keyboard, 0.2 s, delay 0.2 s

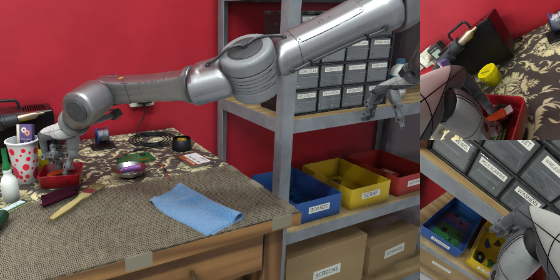R 506 308 1144, 0 100 0, -45 0 89, 104, tips 9 -10 133, 25 112 135, 7 113 135, -11 113 131. L -359 363 909, -14 98 10, 80 18 -57, 4, tips 16 -36 134, 18 -65 135, 7 -49 67, -11 -46 60. Camera 1148, 0 30 95, 100 0 0

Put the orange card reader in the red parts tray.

L> z3 thumb 0 1 0 index 0 -1 0
